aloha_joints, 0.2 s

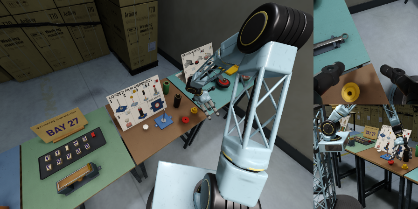R joints 6 40 18 117 -76 49 -126, 679 -68 941, 18 -56 -81, -95 -32 1, 69, tips 0 -53 176, 30 119 162, 0 39 177, -30 119 162. Torso joints 564. Camera 15 216 1709, 61 10 -79, 16 -99 0
[0.103, 0.700, 0.312, 2.044, -1.328, 0.852, -2.194, 0.45, 0.000, -0.053, 0.176, 0.030, 0.119, 0.162, 0.000, 0.039, 0.177, -0.030, 0.119, 0.162, 0.564]

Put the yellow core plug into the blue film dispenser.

[0.010, 0.751, 0.262, 2.113, -1.662, 0.827, -2.037, 0.52, 0.000, -0.051, 0.176, 0.030, 0.124, 0.158, 0.000, 0.049, 0.178, -0.030, 0.124, 0.158, 0.565]
